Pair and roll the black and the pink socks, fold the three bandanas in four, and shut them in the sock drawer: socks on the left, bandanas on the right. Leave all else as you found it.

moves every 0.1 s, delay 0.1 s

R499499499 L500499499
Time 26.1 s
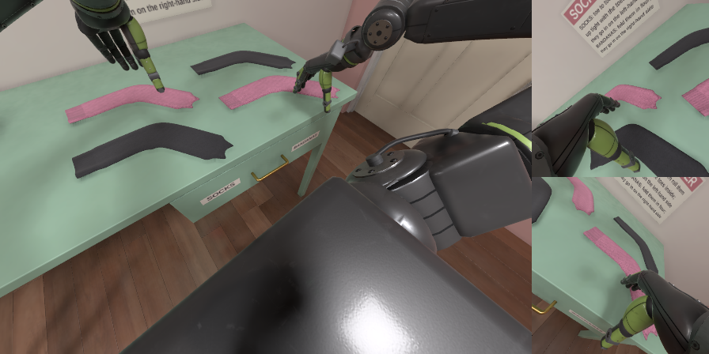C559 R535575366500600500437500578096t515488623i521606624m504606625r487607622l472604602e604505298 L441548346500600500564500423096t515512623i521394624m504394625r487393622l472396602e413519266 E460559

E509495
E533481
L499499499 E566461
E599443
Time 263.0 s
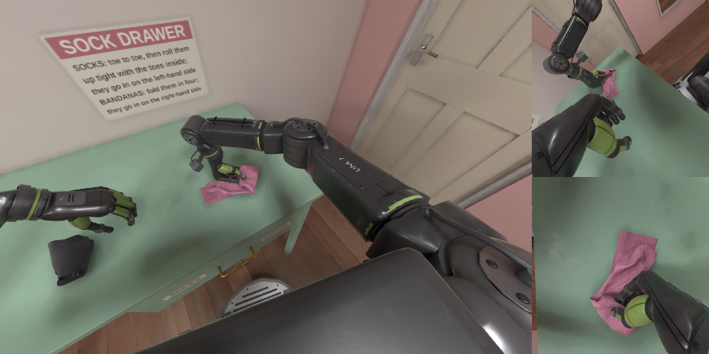C552 R481621348582557502443582498003t516535625i519553626m505553625r488545620l473549609e524562326 L410603297501600500413501451031t515476624i521430625m504430625r488430622l472427609e374572217 E482552

R501499499
R501499499
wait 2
R502499499
R504499499
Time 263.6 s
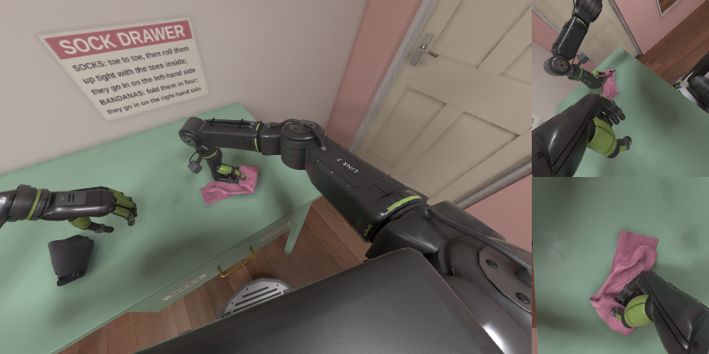C552 R480622348583555503445583498003t516535625i519553626m505553625r488545620l473549609e523562325 L410603297501600500413501451031t515476624i521430625m504430625r488430622l472427609e374572217 E482552

R507498500500499499500
R509498500
R511498500500499499500
R511498499
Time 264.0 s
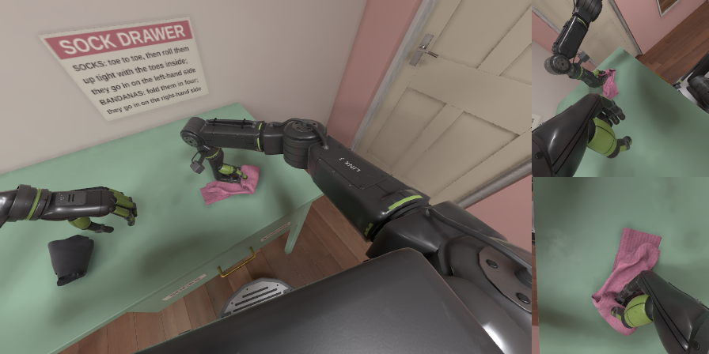C552 R483622348584555503446584498003t516535625i519553626m505553625r488545620l473549609e525562326 L410603297501600500413501451031t515476624i521430625m504430625r488430622l472427609e374572217 E482552

R509499499500499499500e506497502
R507499500e501496502
R504498500
hold
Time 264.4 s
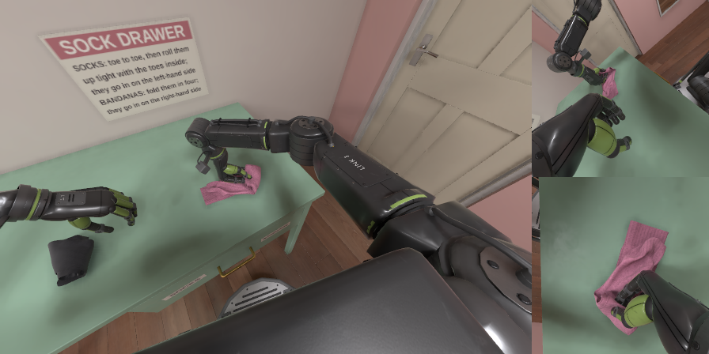C552 R486621349584554505447584497003t516535625i519553626m505553625r488545620l473549609e528561328 L410603297501600500413501451031t515476624i521430625m504430625r488430622l472427609e374572217 E482552

hold
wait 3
R502499499
hold
R502500499
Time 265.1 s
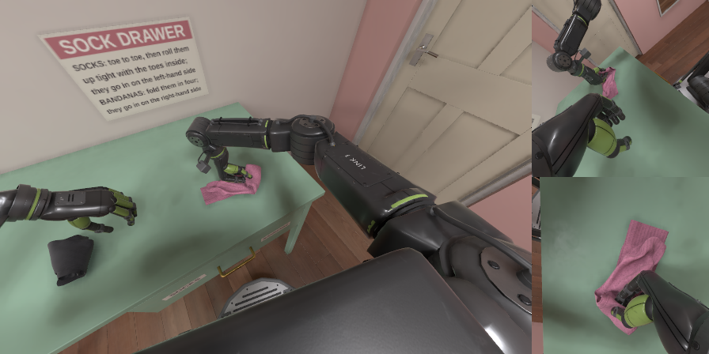C552 R486621348584554504446584497003t516535625i519553626m505553625r488545620l473549609e528561328 L410603297501600500413501451031t515476624i521430625m504430625r488430622l472427609e374572217 E482552

hold
hold
hold
hold
R502498499500500502500
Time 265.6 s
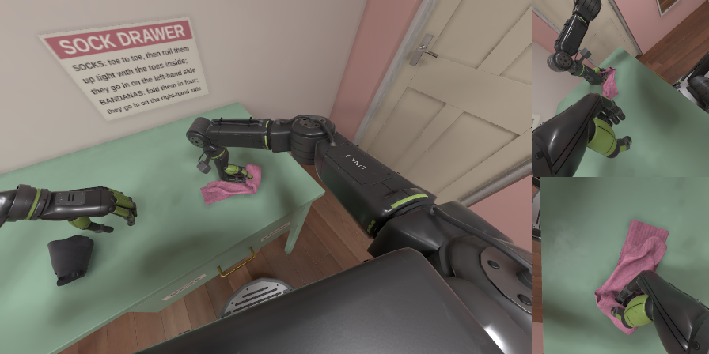C552 R487621348584554504447584497003t516535625i519553626m505553625r488545620l473549609e529561328 L410603297501600500413501451031t515476624i521430625m504430625r488430622l472427609e374572217 E482552

R502498499499500506500t503535484
R502498500499500511500t502528488i500484493m500493497r500502500l499502501
R501498500499500515500t500513496i501496497m499500499r500508501l500506501
R502497499499501517500t499501499i502505500m499504500r499513501l500510500
